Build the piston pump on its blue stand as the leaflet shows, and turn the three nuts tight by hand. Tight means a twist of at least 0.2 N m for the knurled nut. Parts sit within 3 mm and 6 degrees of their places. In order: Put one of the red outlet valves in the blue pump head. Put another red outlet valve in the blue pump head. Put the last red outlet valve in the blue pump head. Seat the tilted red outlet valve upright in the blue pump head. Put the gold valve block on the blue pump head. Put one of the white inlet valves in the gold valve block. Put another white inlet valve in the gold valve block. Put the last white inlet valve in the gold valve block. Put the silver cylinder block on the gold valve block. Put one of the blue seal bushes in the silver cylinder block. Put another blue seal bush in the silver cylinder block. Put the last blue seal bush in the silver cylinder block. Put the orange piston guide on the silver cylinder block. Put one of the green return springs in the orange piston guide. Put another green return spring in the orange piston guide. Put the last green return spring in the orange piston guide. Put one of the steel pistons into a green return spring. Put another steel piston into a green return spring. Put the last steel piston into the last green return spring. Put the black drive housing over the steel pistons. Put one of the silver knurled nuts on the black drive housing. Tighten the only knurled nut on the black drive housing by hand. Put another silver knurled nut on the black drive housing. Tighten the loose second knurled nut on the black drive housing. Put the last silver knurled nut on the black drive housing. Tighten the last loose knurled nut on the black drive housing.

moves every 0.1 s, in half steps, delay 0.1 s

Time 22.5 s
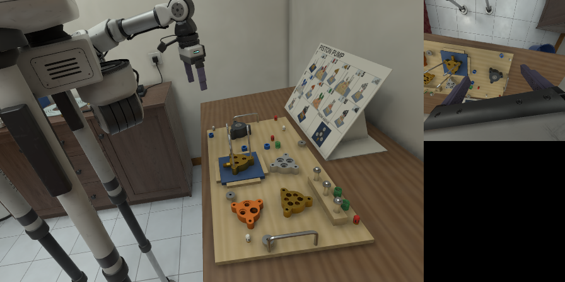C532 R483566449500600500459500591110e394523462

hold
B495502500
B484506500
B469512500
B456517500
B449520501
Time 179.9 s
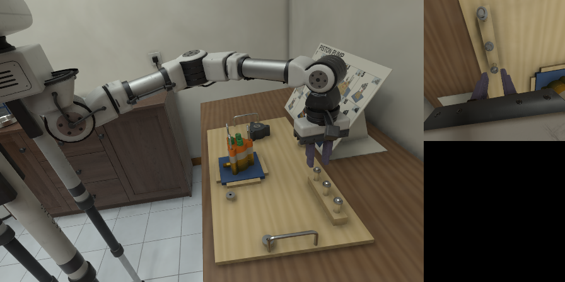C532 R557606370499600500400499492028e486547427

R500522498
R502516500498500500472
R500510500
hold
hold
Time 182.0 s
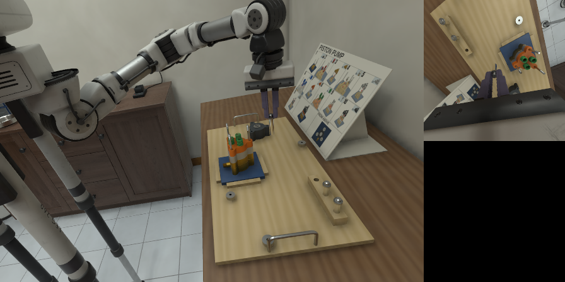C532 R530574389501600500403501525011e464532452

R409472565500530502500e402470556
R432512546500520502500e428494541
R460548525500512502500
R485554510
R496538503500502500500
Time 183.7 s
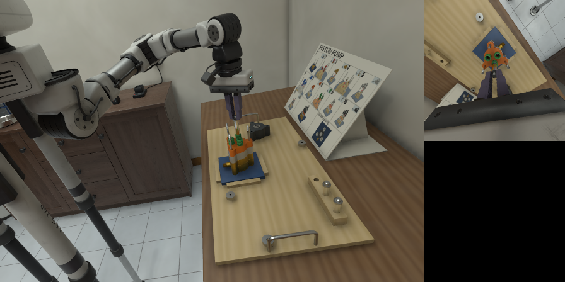C532 R511581403501600499411501546011e444535466

hold
R500500500
hold
R500502500
R500516500
R500532500
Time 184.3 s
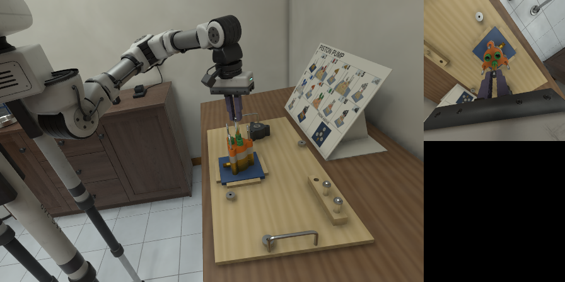C532 R511582403501600499411501546011e444535466

R500544500
R500546500
R498538500
R500526500
R500512500
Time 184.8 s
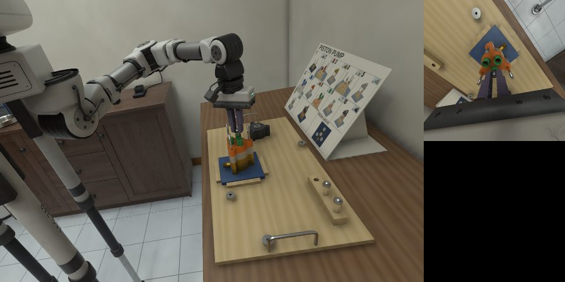C532 R510592403501600499411501546011e444540467

hold
hold
R500502500500502500510
R500502500500502500507
R500500500500500500500
hold
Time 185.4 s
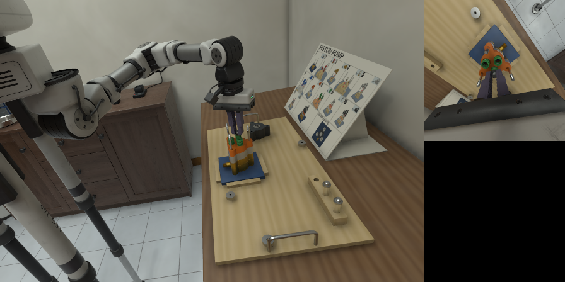C532 R511593403501600499412501547015e444541467

R500488500
R500466500
R514448486500496500500
R537442464500490502500
R560466441502482502500
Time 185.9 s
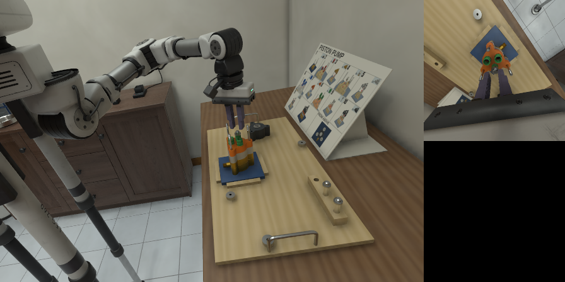C532 R511587402501600499411501545018e445537466

R574506427502476500500
R581536422500472500510
R583546420500470498500
R583548420500468498500
R583546418500466498500
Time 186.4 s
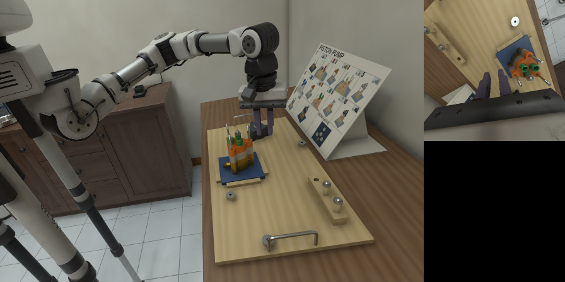C532 R530588384500600500403500526020e467535450

R583546418500468500500
R583548418500470500500
R576544425500476498500
R567538436500482498500
R548534454500488498500
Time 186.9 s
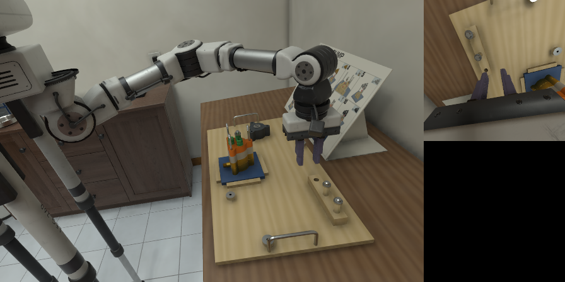C532 R550600363499600500400499499028e485541427

R527530475
R511524491500498498500
hold
R502504500
hold
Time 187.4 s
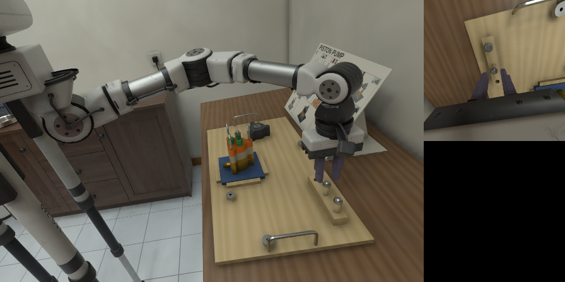C532 R557607356499600500400499493028e490545417

hold
R502514500
R502526500498498500472
R502524500
hold
hold
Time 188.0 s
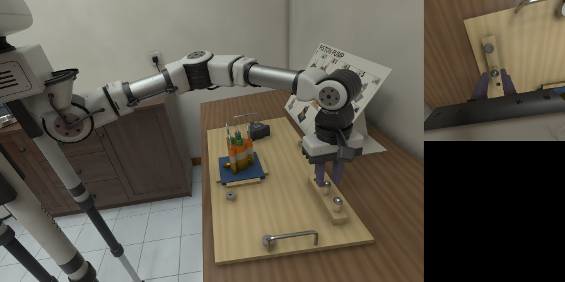C532 R557610356500600500400500492028e490547418

hold
hold
R500498500
R500484500
R500466500
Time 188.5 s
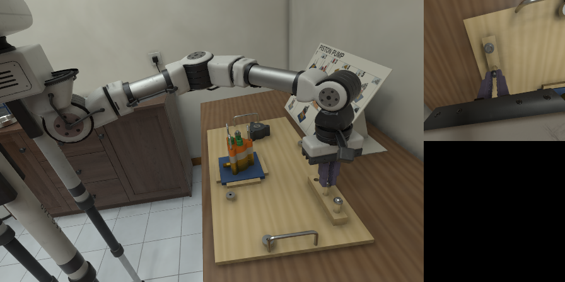C532 R557611356500600500400500492011e490547418

R500448502
R496438503
R480422516502496500500
R461412533502490500500
R437422552500482500500
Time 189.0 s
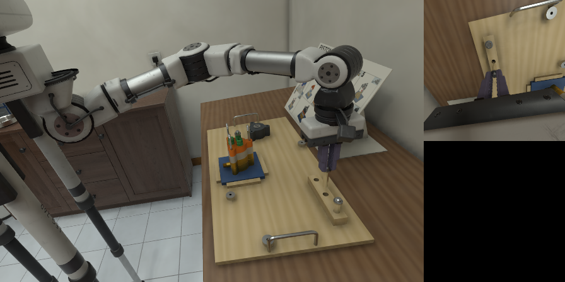C532 R556597358500600500400500491010e488540419

R421444568500476500500
R410458575500472502500
R407462577500468502500
R407464577500466502500e420478587
R407464577500468502500
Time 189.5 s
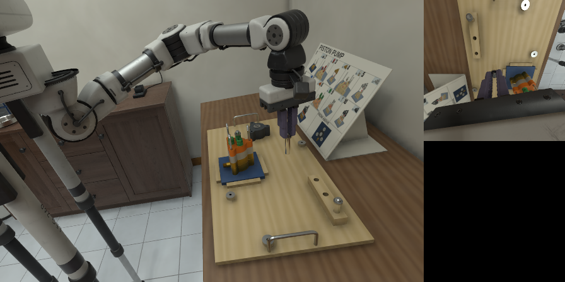C532 R536581375501600500405501470010e473529441

R410464575500470502500
R412468571500474502500
R428486559500482502500
R446506543500488502500
R471520522
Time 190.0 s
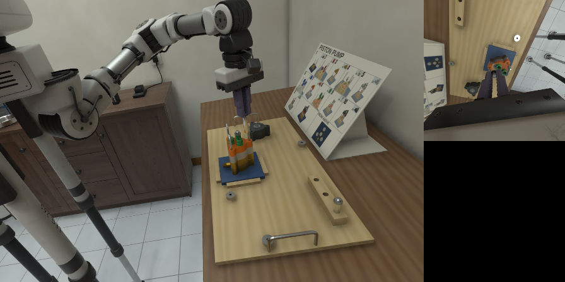C532 R514573393501600500414501448010e451524459

R489524509
R500522502
R500516500
hold
hold
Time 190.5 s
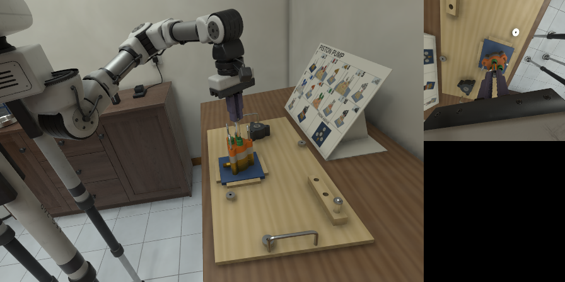C532 R511578397500600500416500446010e447526462

hold
R502506500
R502510498
R502512498
R500510500
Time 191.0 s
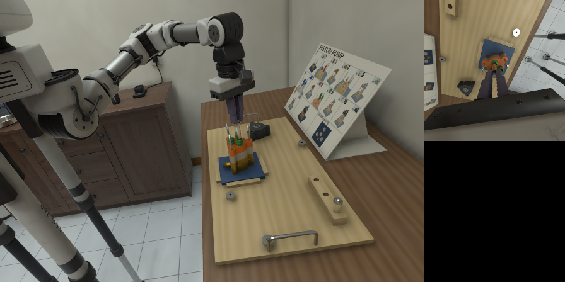C532 R511580396500600500416500446010e447527462

R500508500
hold
R500500500
hold
R500502500
R500514500
R500530500
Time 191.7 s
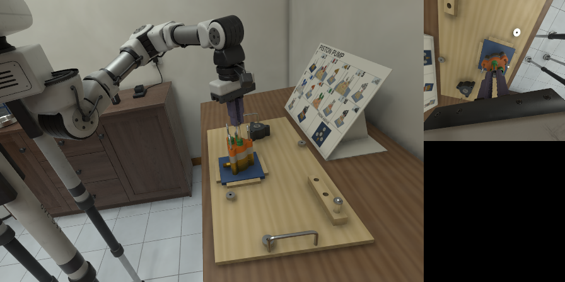C532 R511582396500600500416500446010e447528462

R500544500
R498548500
R498538500
R500526500
R500512500
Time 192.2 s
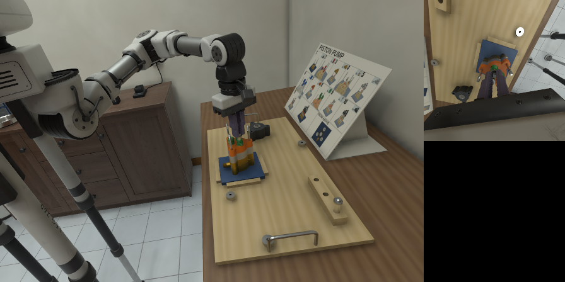C532 R511591396500600500416500446010e448532463

R500504500
hold
hold
R500500500498500500510
R500500500498500500508
hold
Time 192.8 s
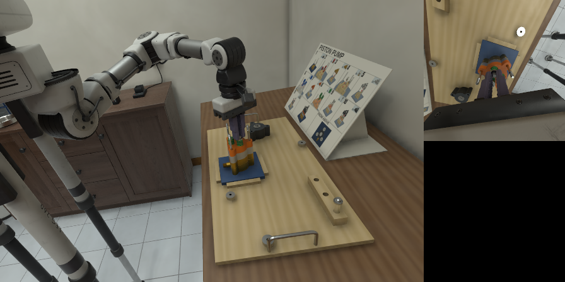C532 R511593396500600500416500446010e448533463

hold
R502488498
R502466498502500500500
R519462480502496500500
R547480450502490500500
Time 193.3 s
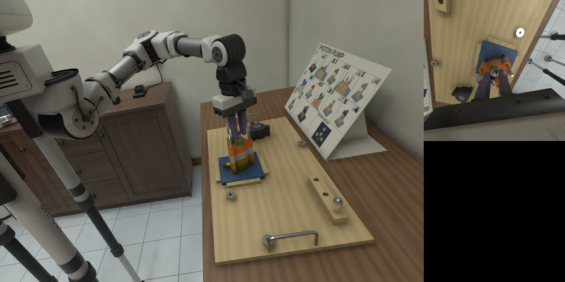C532 R511590396500600500416500446018e448531463

R568506424500482500500
R578524413500476500500
R580530411500472500510
R580532411500468500500
R580532411500466498500
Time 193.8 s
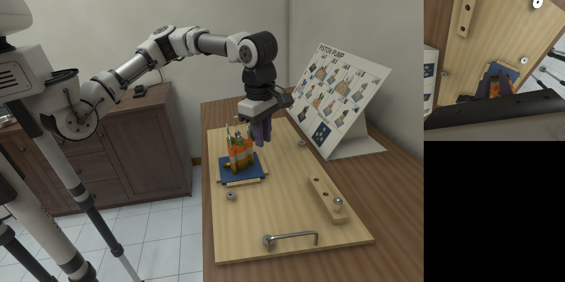C532 R527591378500600500426500433018e468530447

R582534410500466498500
R582534410500468498500
R580532411498472498500
R573530419498476498500
R563526432500482498500
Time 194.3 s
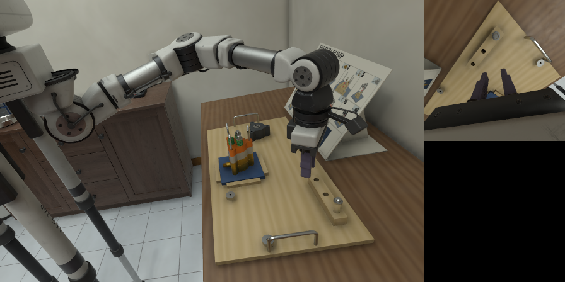C532 R548599354499600500448500415028e487536422

R547524450500488498500
R528526471
R513522490
hold
R500504500500498500500
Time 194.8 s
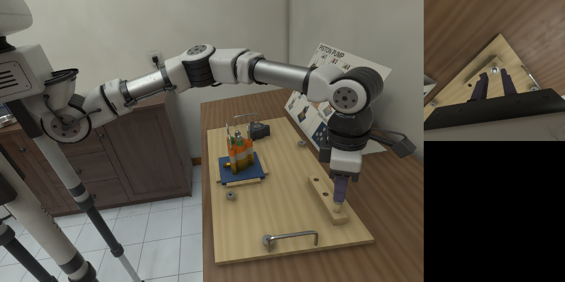C532 R558606343500600500456500410028e493541406

hold
hold
R500510500
R500520500
R500524500
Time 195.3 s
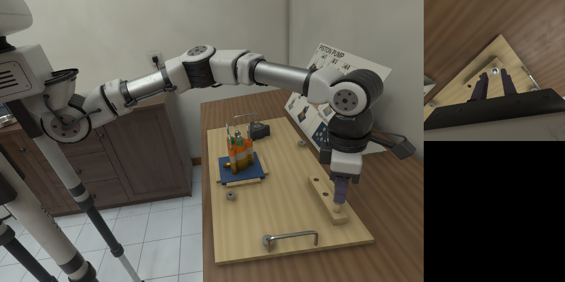C532 R558607343500600500457500410028e493542406

R500518500500500500471
hold
R500502500
hold
hold
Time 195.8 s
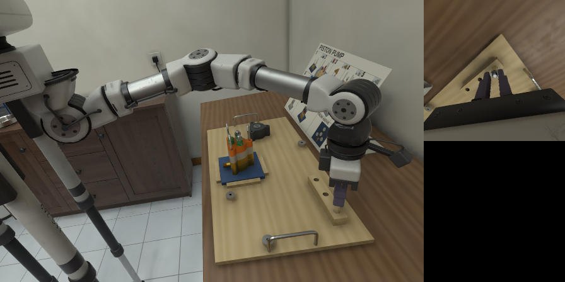C532 R558611343500600500457500410011e493544406

hold
R500498500
R500484500
R500466500
R500448502
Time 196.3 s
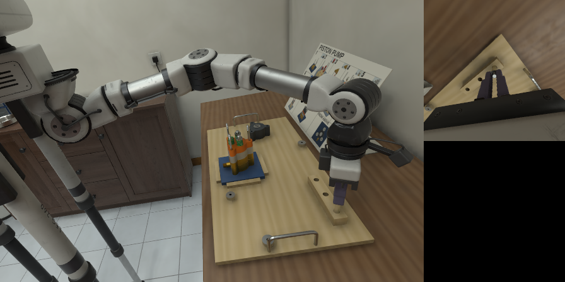C532 R558610343500600500457500410010e493543406

R495436505
R481420520500498500500
R460414541500492500500
R439428565500486500500
R423452581500482502500
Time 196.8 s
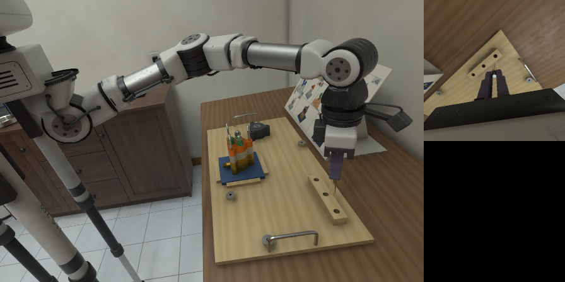C532 R554592347500600500459500409011e490533412

R414466588500478502500
R414470592500474502500e430472604
R414468592500472502500
R414470590500472502500e420480590
R412470589500472502500e420502589
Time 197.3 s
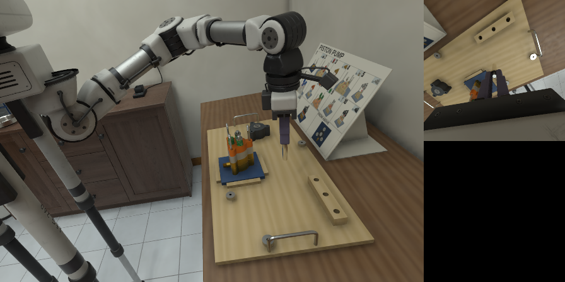C532 R533581369501600500478500402011e473524439

R414470590500474502500e415508584
R416470590500476502500e406498575
R418472586502480502500
R430488572502486502500
R449508554500490502500
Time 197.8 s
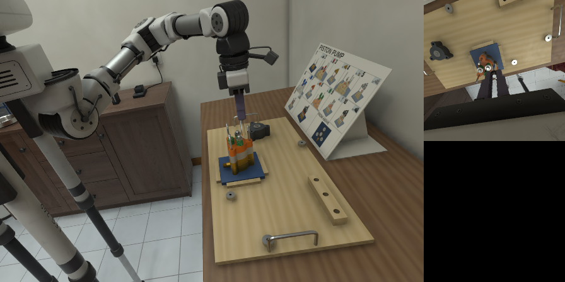C532 R512574393501600500500500400011e449522459

R472522529
R489526511
R498522500
R500516500
hold
